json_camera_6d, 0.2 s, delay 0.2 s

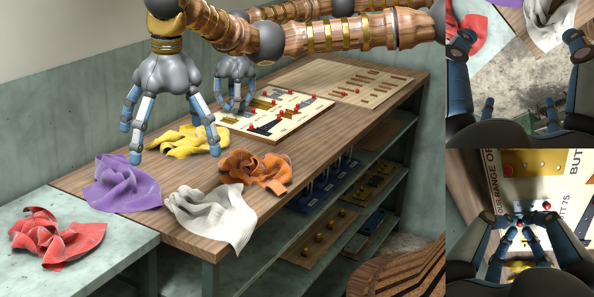R 37 -142 1947, -2 90 43, 13 43 -89, 21, tips 0 -20 179, 20 0 178, 0 20 178, -20 0 179. L -111 -23 1184, -2 90 43, 49 -36 79, 195, tips 0 110 179, 110 0 179, 0 -110 179, -110 0 179. Base. Camera 746, 2 -90 -43
{"right": {"position": [0.037, -0.142, 1.947], "rotation": [0.991, -0.036, 0.131, 0.134, 0.427, -0.894], "gripper": 0.021, "thumb": [0.000, -0.020, 0.179], "index": [0.020, 0.000, 0.178], "middle": [0.000, 0.020, 0.178], "ring": [-0.020, 0.000, 0.179]}, "left": {"position": [-0.111, -0.023, 1.184], "rotation": [-0.872, -0.226, 0.434, 0.489, -0.363, 0.793], "gripper": 0.195, "thumb": [0.000, 0.110, 0.179], "index": [0.110, 0.000, 0.179], "middle": [0.000, -0.110, 0.179], "ring": [-0.110, 0.000, 0.179]}, "base": [0.000, 0.000, 0.000]}

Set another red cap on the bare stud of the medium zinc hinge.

{"right": {"position": [0.057, -0.172, 1.945], "rotation": [0.996, -0.019, 0.091, 0.091, 0.429, -0.899], "gripper": 0.023, "thumb": [0.000, -0.022, 0.179], "index": [0.020, 0.000, 0.178], "middle": [0.000, 0.021, 0.179], "ring": [-0.020, 0.000, 0.179]}, "left": {"position": [-0.111, -0.023, 1.184], "rotation": [-0.872, -0.227, 0.434, 0.489, -0.362, 0.794], "gripper": 0.195, "thumb": [0.000, 0.110, 0.179], "index": [0.110, 0.000, 0.179], "middle": [0.000, -0.110, 0.179], "ring": [-0.110, 0.000, 0.179]}, "base": [0.000, 0.000, 0.000]}
